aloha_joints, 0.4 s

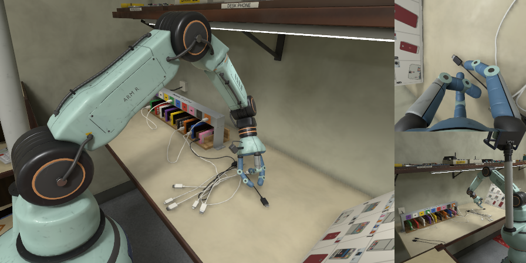R joints -3 43 89 143 -65 140, 484 -109 56, -24 -56 -80, 32 73 -60, 27, tips 0 29 103, 15 9 147, -15 9 147. Torso joints 287. Base. Camera -15 -441 536, 54 70 -46, 80 -60 1
[-0.054, 0.754, 1.554, 2.490, -1.126, 2.446, 0.19, 0.000, 0.029, 0.103, 0.015, 0.009, 0.147, -0.015, 0.009, 0.147, 0.287, 0.000, 0.000, 0.000]

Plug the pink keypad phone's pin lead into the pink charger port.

[-0.049, 0.774, 1.543, 2.486, -1.122, 2.451, 0.19, 0.000, 0.030, 0.103, 0.016, 0.009, 0.146, -0.015, 0.009, 0.147, 0.287, 0.000, 0.000, 0.000]
